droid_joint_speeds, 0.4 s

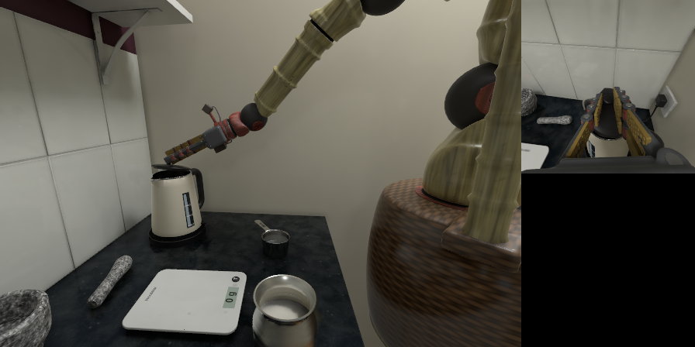R joints -20 -8 85 58 117 34 40, 669 386 265, 54 73 -42, 82 -57 5, 22. Torso joints 394. Camera -79 620 400, 77 -59 -25, -61 -79 -1

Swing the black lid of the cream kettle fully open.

[0.19, 0.18, 0.09, -0.11, 0.24, 0.68, 0.16, 0.85, 0.000]
